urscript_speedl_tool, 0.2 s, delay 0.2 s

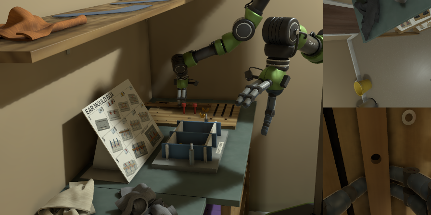R 79 651 2002, -1 100 -5, -25 -5 -97, 20, tips 0 -18 144, 12 19 146, -12 19 146. L 223 365 990, -52 69 -50, 50 72 48, 126, tips 0 75 145, 12 -74 147, -12 -74 147. Base. Camera 690, -2 31 95, 100 5 0

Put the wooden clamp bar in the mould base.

speedl(in_tool([0.013, 0.039, -0.173, -0.02, 0.02, -0.13]), a=5) # right
rq_move(245) # right
set_thumb([0.000, 0.000, 0.000]) # right
set_index([0.000, 0.000, 0.000]) # right
set_middle([0.000, 0.000, 0.000]) # right
speedl(in_tool([0.000, 0.000, 0.000, 0.00, 0.00, 0.00]), a=5) # left
rq_move(0) # left
set_thumb([0.000, 0.000, 0.000]) # left
set_index([0.000, 0.000, 0.000]) # left
set_middle([0.000, 0.000, 0.000]) # left
set_base([0.000, 0.000, 0.00])
